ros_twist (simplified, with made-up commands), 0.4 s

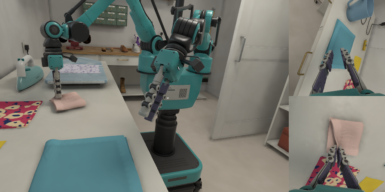R 322 -678 844, 12 3 -99, 96 27 13, 3. L 729 -410 939, 41 -49 -77, 50 -58 64, 26. Camera 1128 -552 1136, -89 29 -35, 28 96 8

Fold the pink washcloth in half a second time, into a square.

right_twist: {linear: {x: 0.001, y: -0.003, z: -0.002}, angular: {x: 0.01, y: 0.00, z: 0.01}}
right_gripper: {position: 0.000}
left_twist: {linear: {x: 0.000, y: 0.000, z: 0.000}, angular: {x: 0.00, y: 0.00, z: 0.00}}
left_gripper: {position: 0.026}
